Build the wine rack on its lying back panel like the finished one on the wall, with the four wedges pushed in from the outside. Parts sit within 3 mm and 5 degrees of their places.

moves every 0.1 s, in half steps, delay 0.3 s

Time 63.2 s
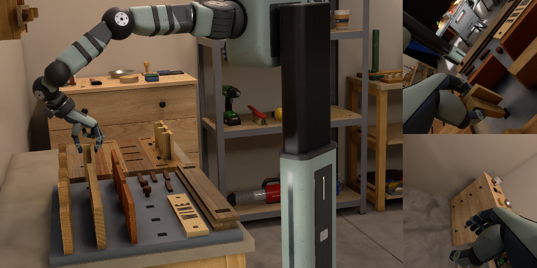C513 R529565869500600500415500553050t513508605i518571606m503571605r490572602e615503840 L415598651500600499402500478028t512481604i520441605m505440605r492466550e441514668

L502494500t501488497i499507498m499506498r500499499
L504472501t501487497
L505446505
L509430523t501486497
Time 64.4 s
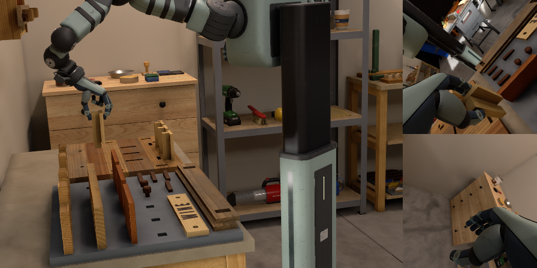C513 R529566869500600500415500553050t513508605i518571606m503571605r490572602e615503840 L420579672500600499403500478027t512480604i520441605m505440605r492464547e440491690

L533498601
L533498601
L531498601502500500500
L531498599
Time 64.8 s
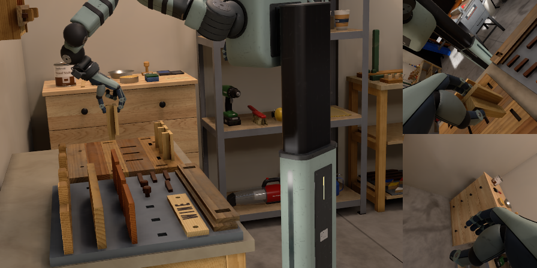C513 R529565869500600500415500553050t513508605i518571606m503571605r490572602e616503840 L427579695500600499403500477027t512480604i520441605m505440605r492464547e443486708

L531498599
L531498599
L531498601
L531498599502498498500
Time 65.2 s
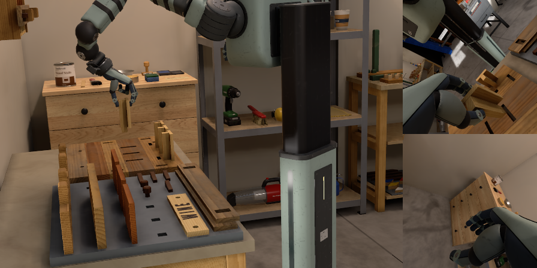C513 R529566869500600500415500553050t513508605i518571606m503571605r490572602e616503840 L433579718500600500403500477027t512480604i520441605m505440605r492464547e448482721

L531498601
L529498599
L529500599
L531504599502500500500
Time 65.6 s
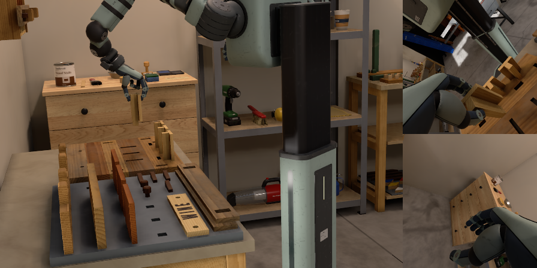C513 R529566869500600500415500553050t513508605i518571606m503571605r490572602e616504840 L440579741500600500403500476027t512480604i520441605m505440605r492464547e453481729

L530512595
L525528582
L520542563502498500500
L511560538
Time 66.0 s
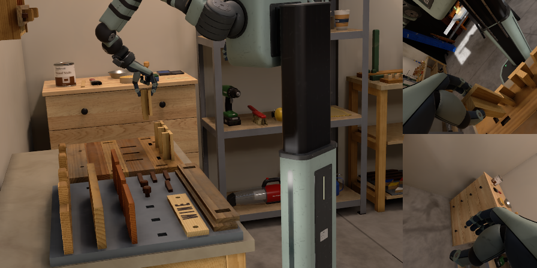C513 R529566869500600500415500553050t513508605i518571606m503571605r490572602e616504840 L447580767500600501403500476027t512480604i520441605m505440605r492464547e456485738

L504570515
L502570500
R501498496 L501558496
L501534496
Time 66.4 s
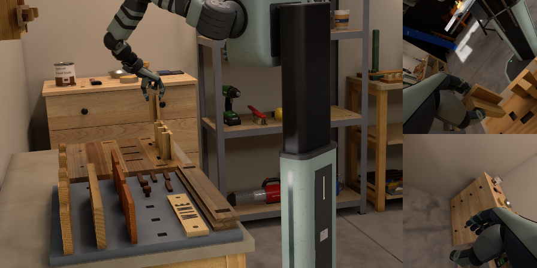C513 R529566869500600500415500553050t513508605i518571606m503571605r490572602e616504840 L450589779500600501403500475027t512480604i520441605m505440605r492464547e456494743

Lt502485496
hold
hold
hold
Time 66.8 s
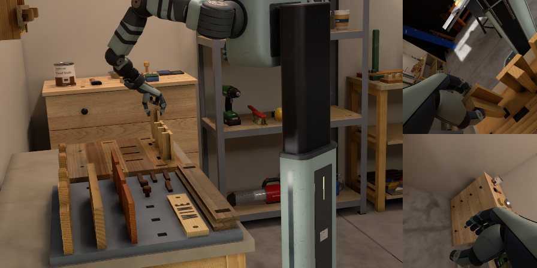C513 R529566869500600500415500553050t513508605i518571606m503571605r490572602e616504840 L450602780500600501403500476027t512480604i520441605m505440605r492464547e454504744

hold
L499498496
L499498494
L499498494
hold
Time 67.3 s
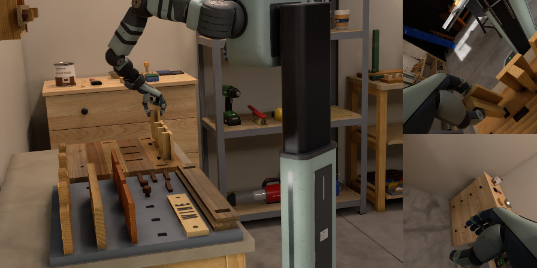C513 R529566869500600500415500553050t513508605i518571606m503571605r490572602e616504840 L450602780500600501403500476027t512480604i520441605m505440605r492464547e454504744

hold
hold
L503510496502502502500
L503518496
L503520496
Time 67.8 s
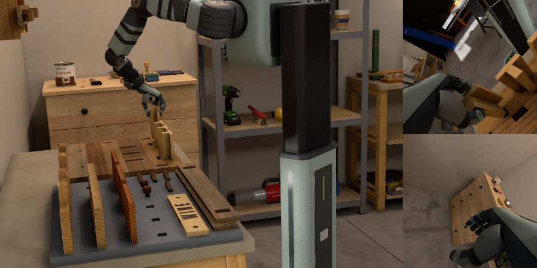C513 R529566869500600500415500553050t513508605i518571606m503571605r490572602e616504840 L450601779500600501403500476027t512480604i520441605m505440605r492464547e454503744

L501518496
L501522496
L500524498
L500516498
